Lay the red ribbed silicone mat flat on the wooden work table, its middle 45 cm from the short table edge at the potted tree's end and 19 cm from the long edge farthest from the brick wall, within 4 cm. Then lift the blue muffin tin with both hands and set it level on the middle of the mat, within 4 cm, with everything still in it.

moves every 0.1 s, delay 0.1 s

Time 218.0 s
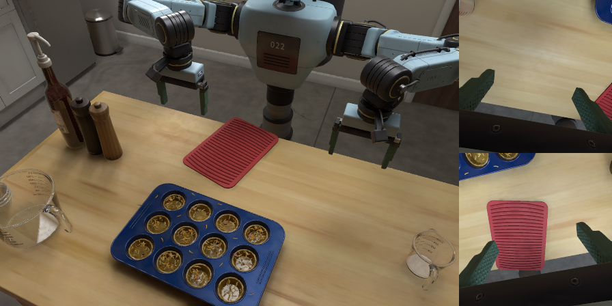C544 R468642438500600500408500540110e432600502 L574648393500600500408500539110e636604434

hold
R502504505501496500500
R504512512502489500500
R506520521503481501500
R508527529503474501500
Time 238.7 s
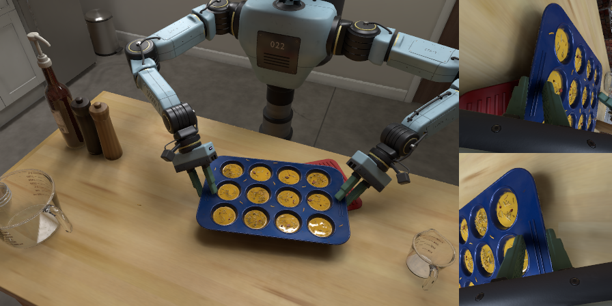C544 R486685399534577446413548512030e432637495 L575687394436563457427432509021e668630457

R535496511499494499500 L523497526500496500500
R533496510499494499500 L521496524499497500500
R532495509499495499500 L519496522499497500500
R529496508499495500500 L515497519499497500500
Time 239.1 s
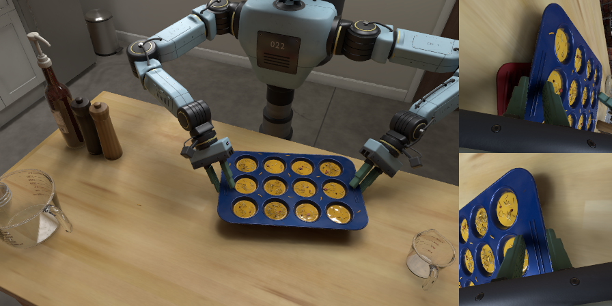C544 R499685404539576448413548506030e434637493 L588687406440563452426433504021e677629477

R525496507499495500500 L512497516
R523496506 L510497513500499500500
R520496506500497499500 L507497511500499500500
R517496505500497499500 L504498509499499501500
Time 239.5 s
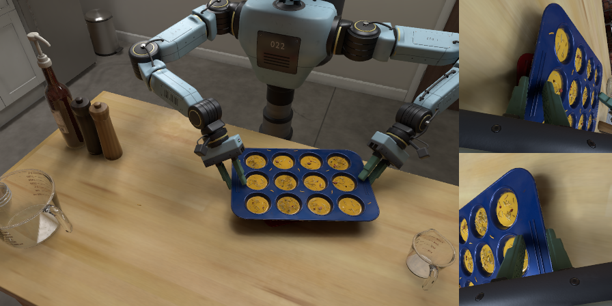C544 R505685406540577450412548503030e436637492 L594687411441564450426433501021e680628484

R515497503499497499500 L501498507
R513499503 L499499505499500500500
R511500503 L498501503
R510502502 L496503502
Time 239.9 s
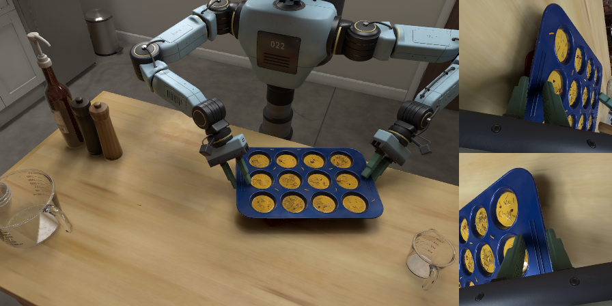C544 R508686407541576450412548501030e437638491 L597688413442564449426433500021e681628489

R509504501 L495504501
R508504501 L494504501
R507502501 L494502501
R508502502 L494503500
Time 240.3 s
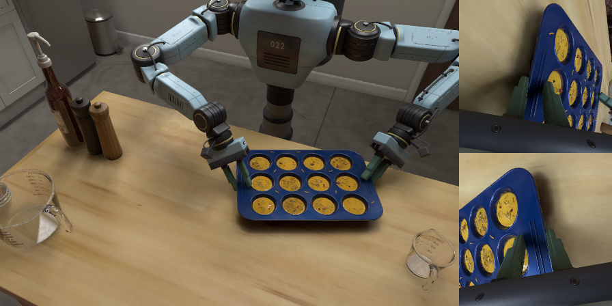C544 R508689407541576450412548501030e437639491 L597690414442563448426433500021e681628489

R508502501 L494505500
R508501501
L495505500
hold
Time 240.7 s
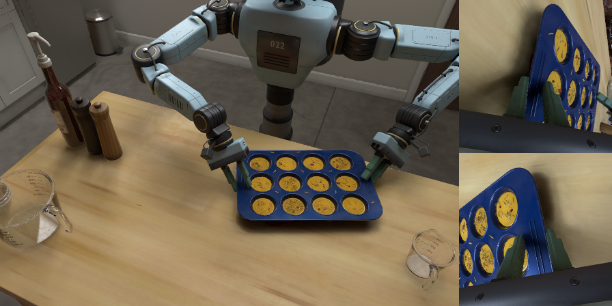C544 R508690407541576450412548501030e437640491 L597690414442562448427432500021e681628489

hold
R505500501500499499510 L498503500501501499510
R502499501500499499512 L500500500501501499518e501500501
L501499500e500501501
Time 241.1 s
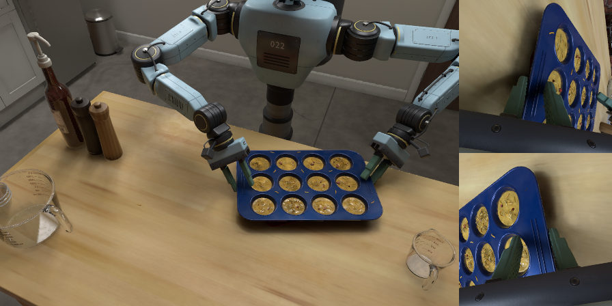C544 R509689408543576450413549500042e437640491 L597691414442563448427432500032e681628489

Le500500501
hold
R499499500 L501499500
R497495503 L504496503
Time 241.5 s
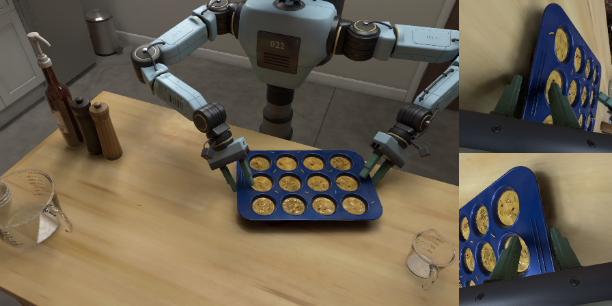C544 R509689408543576450413549500042e437640491 L598690414442563449426432500038e681628490

R494489506500500501507 L507492507500500500508
R492483509 L510485510
R492477509500500500516 L510479510500501500522
R494471507 L508473508
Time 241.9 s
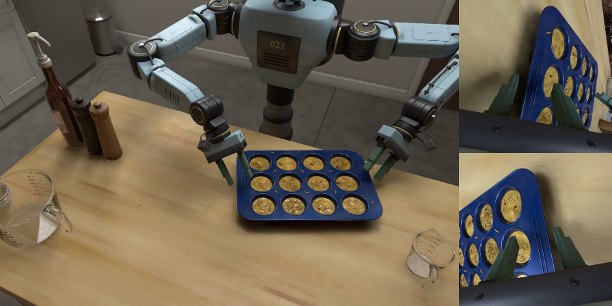C544 R506684410542576450412548500056e434637493 L601685417442563449426432500053e681625495

R496468505500500500512 L506470506500500500514e501496522
R497470503 L504472505e500500518
R498475502500499500505 L503476503500500500505
R498482502 L502482502
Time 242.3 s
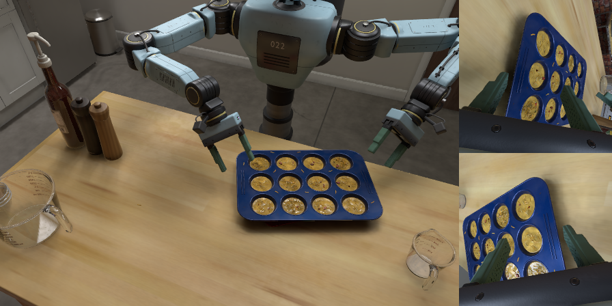C544 R504670413542576450413549500080e431631495 L603673419442563448426432501080e682622504

R499487501 L501488501
L501494500
R500498500
hold
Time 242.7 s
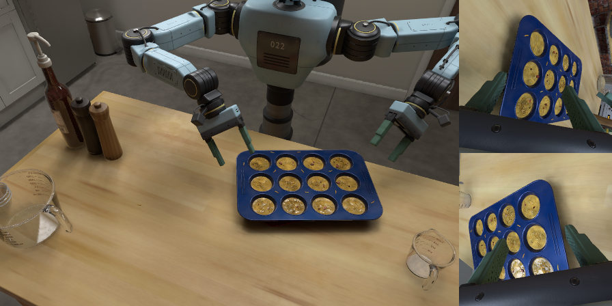C544 R504666413543576451413549499080e431628496 L604668420442563449426432500080e682622506

hold
hold
hold
hold
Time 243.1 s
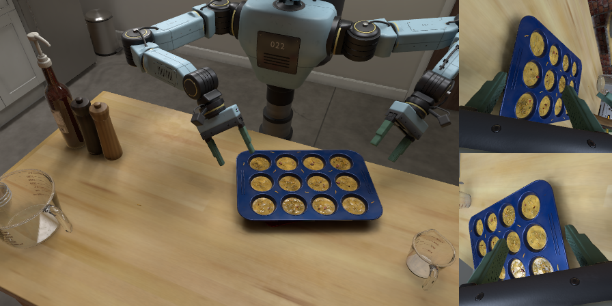C544 R504666413543576451413549499080e431628496 L604668420442563449426432500080e682622506

hold
hold
hold
hold
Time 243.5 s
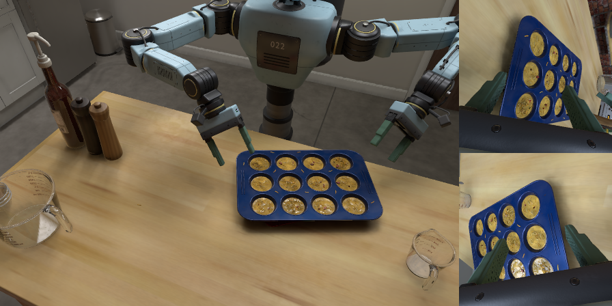C544 R504666413543576451413549499080e431628496 L604668420442563449426432500080e682622506

hold
hold
hold
hold
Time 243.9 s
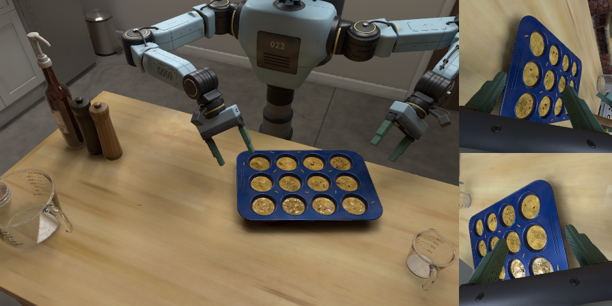C544 R504666413543576451413549499080e431628496 L604668420442563449426432500080e682622506

hold
hold
hold
hold
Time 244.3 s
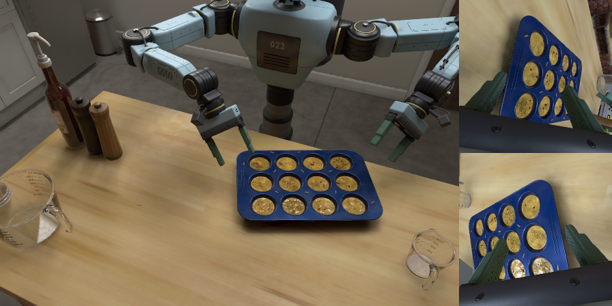C544 R504666413543576451413549499080e431628496 L604668420442563449426432500080e682622506

done
